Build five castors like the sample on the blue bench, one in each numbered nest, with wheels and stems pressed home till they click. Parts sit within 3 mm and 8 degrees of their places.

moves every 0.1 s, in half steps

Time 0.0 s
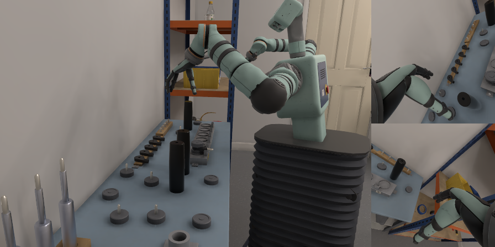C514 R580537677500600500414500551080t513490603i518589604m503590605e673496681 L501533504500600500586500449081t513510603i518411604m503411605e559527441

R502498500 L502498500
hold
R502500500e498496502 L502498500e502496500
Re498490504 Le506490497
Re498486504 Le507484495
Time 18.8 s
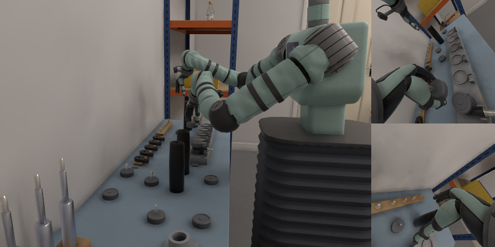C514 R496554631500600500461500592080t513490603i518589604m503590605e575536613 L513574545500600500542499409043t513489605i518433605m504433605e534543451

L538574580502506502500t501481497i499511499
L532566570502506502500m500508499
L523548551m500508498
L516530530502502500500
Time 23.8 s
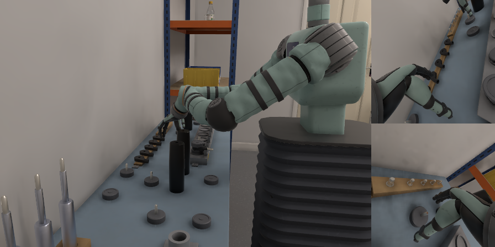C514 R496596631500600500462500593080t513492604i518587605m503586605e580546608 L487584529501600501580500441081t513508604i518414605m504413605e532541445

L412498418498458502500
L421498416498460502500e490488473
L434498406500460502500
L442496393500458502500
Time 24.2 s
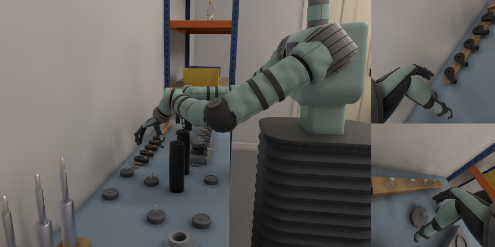C514 R496596631500600500462500593080t513492604i518587605m503586605e580546608 L471584509500600501595500469081t513508604i518414605m504413605e530539438

R502496498 L451496384500458500500
L459498381500458500500
L463498384498458500500
L464500390498460500500e503492461
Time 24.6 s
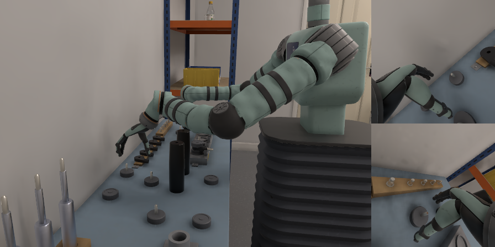C514 R496596630500600500462500593080t513492604i518587605m503586605e580546608 L461584483500600501600500500081t513508604i518414605m504413605e532540426

L459512395498460500500
L455524399498460500500
L458536415500464500500
L462542433500468502500
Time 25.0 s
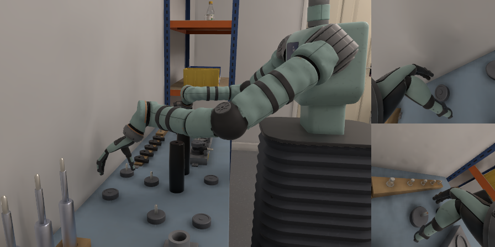C514 R496596630500600500462500593080t513492604i518587605m503586605e580546608 L451591463501600501596499529081t513508604i518414605m504413605e533539422

L473534453498476502500
L484522472498486500500
L492510487
L499500496500498502500
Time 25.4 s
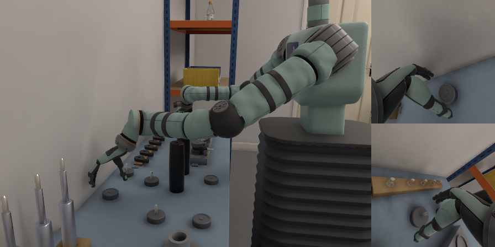C514 R496596631500600500462500593080t513492604i518587605m503586605e580546608 L448596457500600500592499538081t513508604i518414605m504413605e532539425

hold
hold
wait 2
R502496498 L504498501
hold
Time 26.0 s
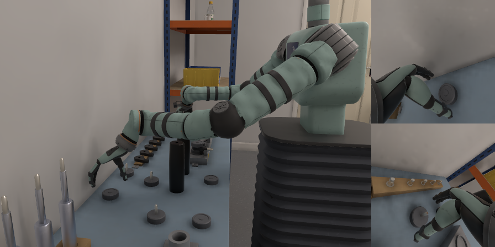C514 R496596630500600500462500593080t513492604i518587605m503586605e580546608 L448596458500600501592500538081t513508604i518414605m504413605e532539425

R502496498
hold
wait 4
R500508498t500507501i500495501m500495500
R500522498t500513501i500489501m500489500
